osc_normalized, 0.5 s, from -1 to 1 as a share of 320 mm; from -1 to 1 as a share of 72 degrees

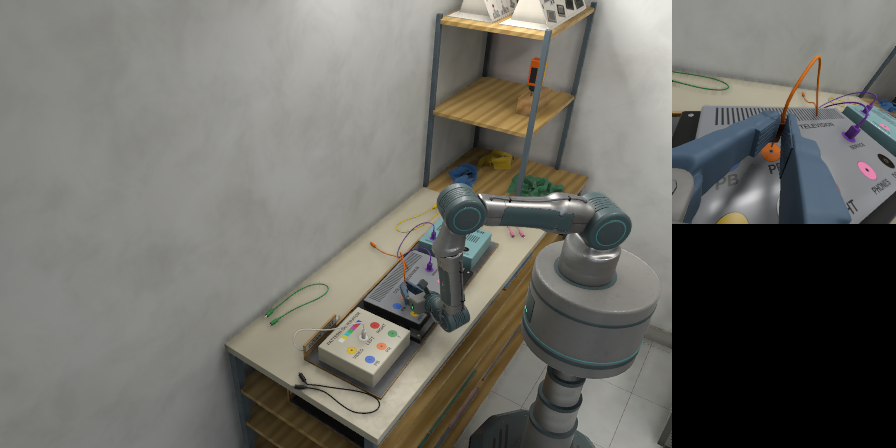R 551 -12 106, 68 -70 -24, -71 -70 1, 7. Base. Camera 333 1456 1325, 25 -80 -55, -96 -29 -2

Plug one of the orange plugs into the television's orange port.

[-0.002, -0.005, -0.042, 0.000, 0.000, 0.000, 1.00, 0.000, 0.000, 0.000]
